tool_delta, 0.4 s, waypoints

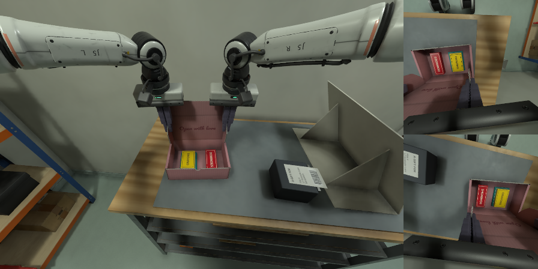R 87 335 410, 0 98 17, -100 -1 4, 2. L -119 335 407, 0 99 17, -100 1 -7, 2. Base. Head 0 42. Camera 520, 0 67 74, 100 0 0

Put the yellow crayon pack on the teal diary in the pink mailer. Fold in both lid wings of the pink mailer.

R540496520498456502498 L540503519502456498498 B500500500
